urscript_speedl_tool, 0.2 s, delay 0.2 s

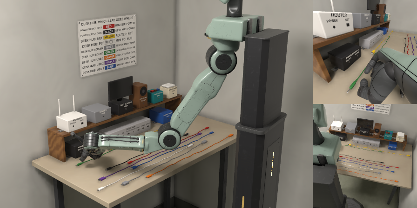R -347 936 1958, -47 82 33, 49 -7 87, 8, tips 23 37 129, 24 76 131, 8 52 90, -13 48 80. Base. Camera 1760, 0 32 95, 100 0 0

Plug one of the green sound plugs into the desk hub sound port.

speedl(in_tool([0.004, -0.003, 0.004, -0.02, 0.01, 0.02]), a=5)
rq_move(237)
set_thumb([0.000, 0.000, 0.000])
set_index([0.000, 0.000, 0.000])
set_middle([0.000, 0.000, 0.000])
set_ring([0.000, 0.000, 0.000])
set_base([0.000, 0.000, 0.00])
